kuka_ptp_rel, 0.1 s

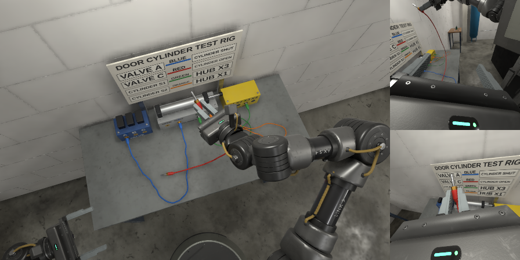R joints 137 62 -105 134 -73 -33 -20, 560 -365 1378, 94 -4 -34, -4 -100 0, 13. L joints 64 42 -51 101 -49 46 -136, 488 94 1242, -27 -96 -10, -91 29 -30, 110. Torso joints 841. Base. Camera 309 -160 2052, 28 -20 -94, -62 -79 -1

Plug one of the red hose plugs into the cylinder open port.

R: PTP_REL {A1 -1.32, A2 -0.51, A3 -2.23, A4 0.02, A5 -0.36, A6 -0.81, A7 2.03}
R: GRIP(0.4)
L: PTP_REL {A1 0.06, A2 -0.03, A3 0.02, A4 -0.01, A5 -0.01, A6 -0.02, A7 0.07}
